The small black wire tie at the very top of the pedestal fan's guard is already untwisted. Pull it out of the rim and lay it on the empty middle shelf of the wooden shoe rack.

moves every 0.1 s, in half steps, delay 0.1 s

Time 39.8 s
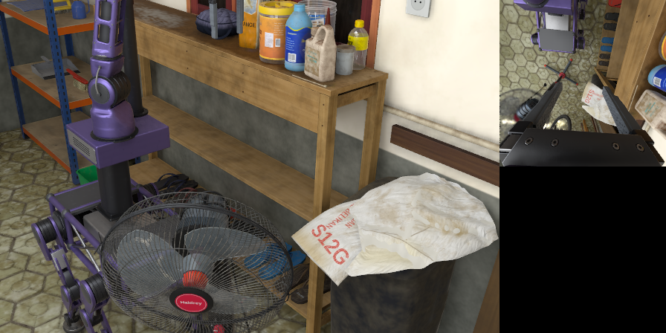C527 R484607664499600500578500563080e402565682

hold
R500502489500506497500
R503506472497514492500
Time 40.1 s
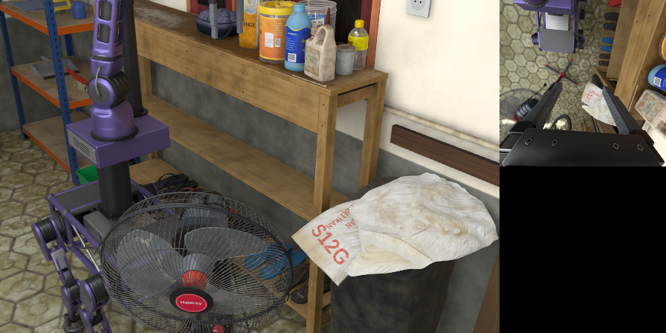C527 R484607663500600500578500562080e402565682

R504512448497520486500
R504518425496526482500
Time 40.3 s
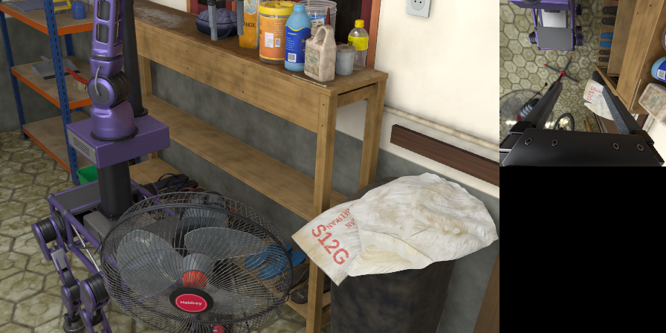C527 R485608659504600499582498557080e400565682

R504520411496532479500
R504520408494534477460
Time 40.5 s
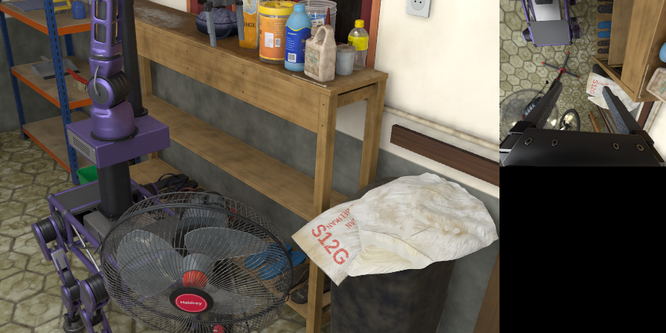C527 R485609653509600498586494551080e398565682

R505520407494532477500
R504518408496532479500
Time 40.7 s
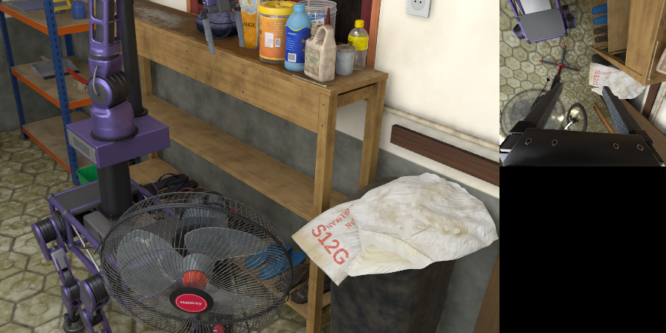C527 R485612643517598494591487539079e396564682

R504518408496532479500
R504520405494532477500
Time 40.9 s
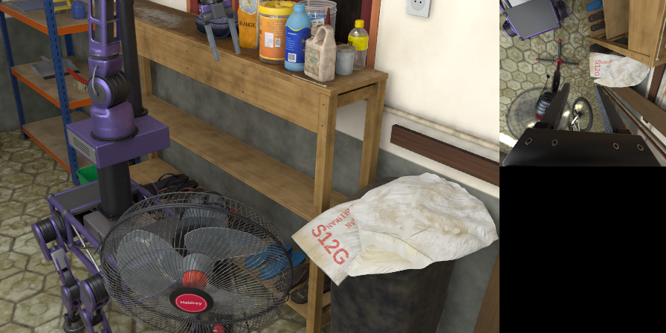C527 R486614630525596489594478525043e395564682

R502520407494532477500
R502520407496532479500
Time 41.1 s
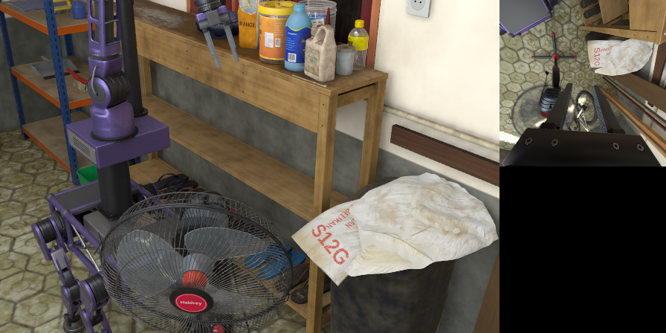C527 R486617620531594484595471514040e395564681

R504518408494532480500
R502518407493532479500
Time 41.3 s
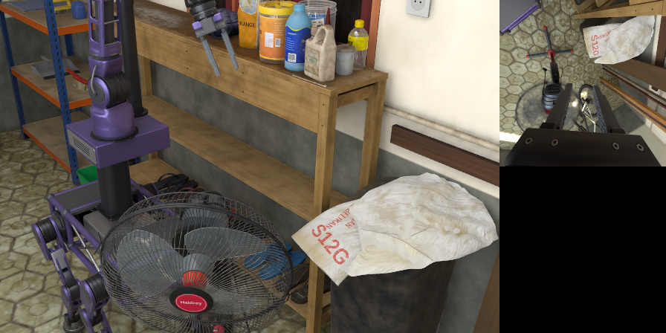C527 R486619610536591478593464503040e395564680

R501518408494532477500
R501518405494534477500
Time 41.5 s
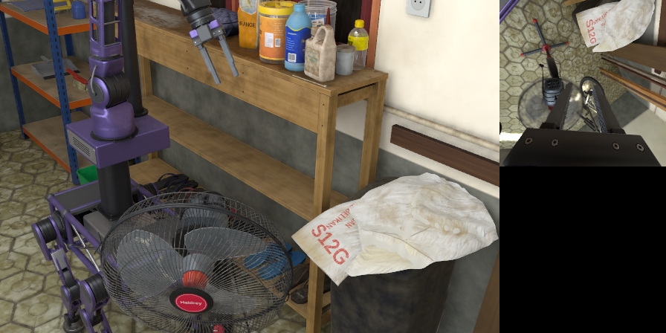C527 R486620602539588473591458496040e397565678

R502518407494532477500
R501518408496532479500
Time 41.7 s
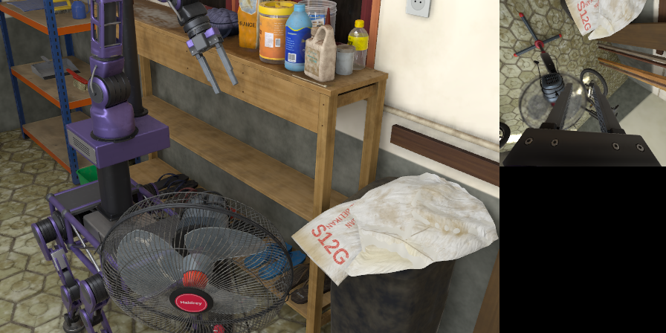C527 R486622592543584466586451485040e398565676

R499518407496532479500
R499518407494532477500
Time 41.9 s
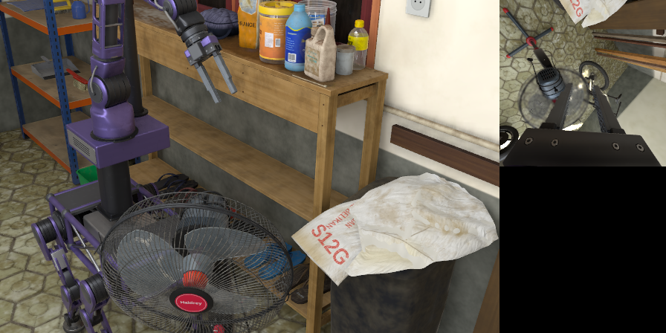C527 R486625579545579458577442473040e401566673

R499518407493532479500
R499518407494532480500
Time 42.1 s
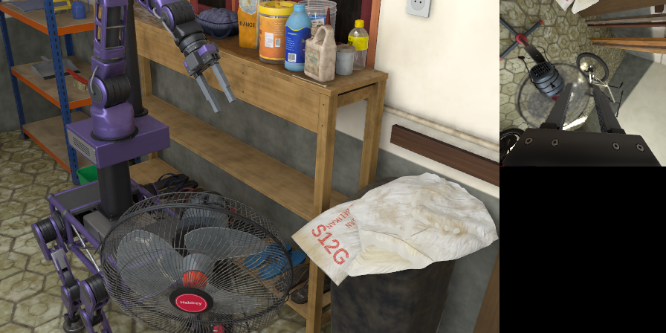C527 R486627568546574451568435466040e404567670

R499516407496532479500
R498518408494532477500
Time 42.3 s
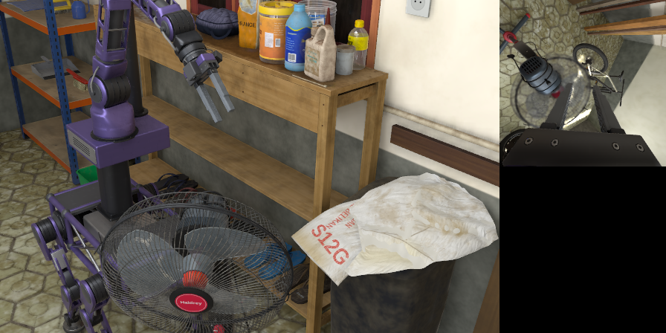C527 R486629558545570444559430459040e408568666

R498518408494532477500
R498518408494532477500
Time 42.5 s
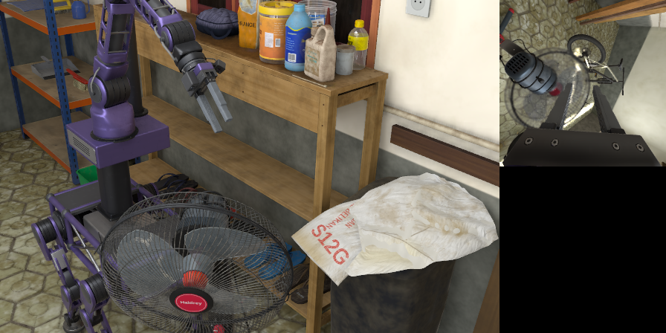C527 R486631548543565437547425454040e412570662

R497518407493532479500
R498518408494532480500
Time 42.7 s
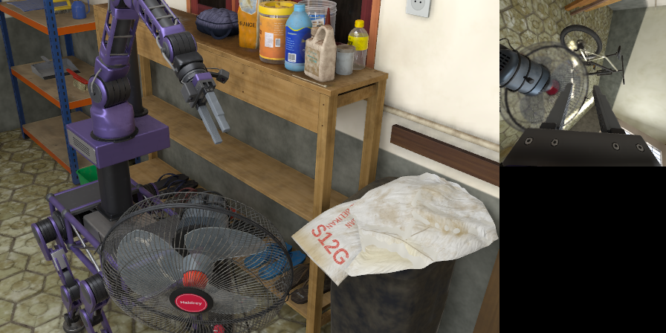C527 R485632540541561433538421451040e417573657

R498518408496532479500
R495518408494532477500
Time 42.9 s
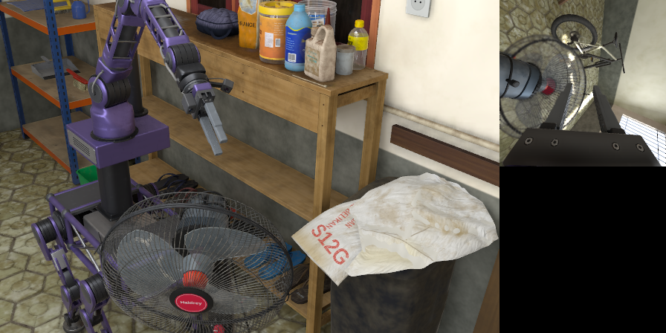C527 R485635530537557427526418449040e423578653

R497518412493532479500
R497516421496528482500
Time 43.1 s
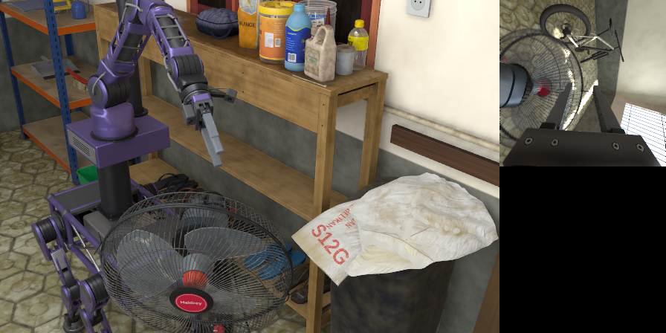C527 R484637517531552420509415448040e429583648

R497512438497522486500
R495508456496516490500
